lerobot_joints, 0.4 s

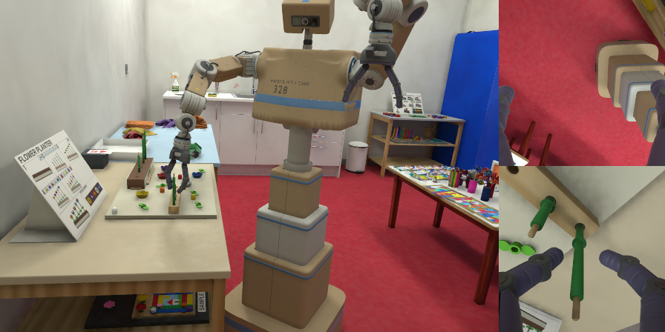R joints 86 8 -127 49 -51 11 58, 542 -231 111, 19 -3 -98, 14 99 0, 34, tips 0 -26 146, 0 25 146. L joints 146 26 -145 75 -83 52 -152, 417 381 474, 0 0 -100, 0 -100 0, 126, tips 0 75 146, 0 -74 147. Torso joints 587. Base. Camera 1491 641 562, -83 -49 -27, -53 85 5
{"right_j1.pos": 86.0, "right_j2.pos": 7.7, "right_j3.pos": -127.4, "right_j4.pos": 48.9, "right_j5.pos": -50.7, "right_j6.pos": 10.6, "right_j7.pos": 58.4, "right_grip.pos": 27, "right_thumb_x.pos": 0.0, "right_thumb_y.pos": -25.7, "right_thumb_z.pos": 145.9, "right_index_x.pos": 0.0, "right_index_y.pos": 24.5, "right_index_z.pos": 146.3, "left_j1.pos": 145.6, "left_j2.pos": 25.8, "left_j3.pos": -145.5, "left_j4.pos": 75.4, "left_j5.pos": -83.1, "left_j6.pos": 51.5, "left_j7.pos": -151.9, "left_grip.pos": 100, "left_thumb_x.pos": 0.0, "left_thumb_y.pos": 74.5, "left_thumb_z.pos": 146.0, "left_index_x.pos": 0.0, "left_index_y.pos": -74.1, "left_index_z.pos": 146.5, "t1.pos": 586.8, "forward.pos": 0.0, "left.pos": 0.0, "turn_left.pos": 0.0}

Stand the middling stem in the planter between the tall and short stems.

{"right_j1.pos": 86.0, "right_j2.pos": 8.2, "right_j3.pos": -127.4, "right_j4.pos": 49.3, "right_j5.pos": -50.5, "right_j6.pos": 10.4, "right_j7.pos": 58.3, "right_grip.pos": 27, "right_thumb_x.pos": 0.0, "right_thumb_y.pos": -26.4, "right_thumb_z.pos": 145.7, "right_index_x.pos": 0.0, "right_index_y.pos": 24.9, "right_index_z.pos": 145.9, "left_j1.pos": 145.6, "left_j2.pos": 25.8, "left_j3.pos": -145.5, "left_j4.pos": 75.4, "left_j5.pos": -83.1, "left_j6.pos": 51.5, "left_j7.pos": -151.9, "left_grip.pos": 100, "left_thumb_x.pos": 0.0, "left_thumb_y.pos": 74.5, "left_thumb_z.pos": 146.0, "left_index_x.pos": 0.0, "left_index_y.pos": -74.1, "left_index_z.pos": 146.5, "t1.pos": 586.8, "forward.pos": 0.0, "left.pos": 0.0, "turn_left.pos": 0.0}
